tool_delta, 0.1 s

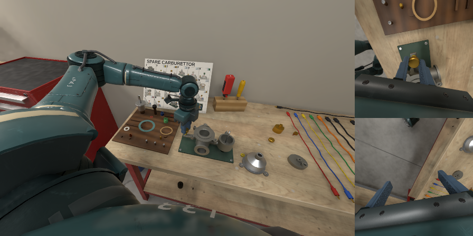R 455 232 -17, 0 100 -1, -38 0 92, 110. L 38 426 407, 0 100 0, 62 0 78, 25. Base. Head 38 42. Camera 1333, 0 66 75, 100 0 0

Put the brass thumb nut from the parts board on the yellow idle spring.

R500500500 L500500501500500553476 B500500500
